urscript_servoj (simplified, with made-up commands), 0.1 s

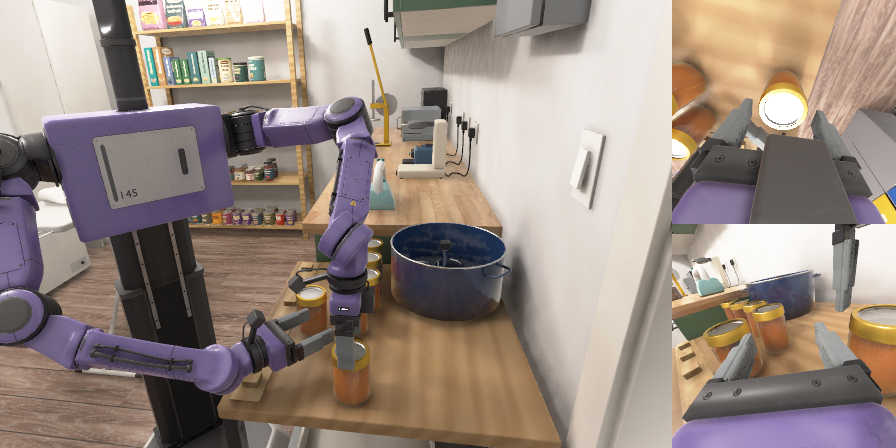R joints 37 12 102 67 -7 -41 65, 434 182 89, 3 100 0, 100 -3 0, 82. L joints 100 31 55 84 -56 -73 110, 555 179 118, 0 0 -100, 69 -73 0, 86. Torso joints 813. Base. Camera 1022 -178 586, -75 55 -36, 60 80 -5
right: servoj([0.6540, 0.2099, 1.7747, 1.1746, -0.1297, -0.7139, 1.1401])
right: rq_move(32)
left: servoj([1.7487, 0.5431, 0.9574, 1.4595, -0.9791, -1.2691, 1.9157])
left: rq_move(22)
set_torso([0.813])
set_base([0.000, 0.000, 0.0000])

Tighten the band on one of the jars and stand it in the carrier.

right: servoj([0.6556, 0.2142, 1.7736, 1.1839, -0.1313, -0.7082, 1.1410])
left: servoj([1.6993, 0.5256, 0.9467, 1.4305, -1.0189, -1.2170, 1.9000])
set_torso([0.812])
set_base([0.000, 0.000, -0.0003])
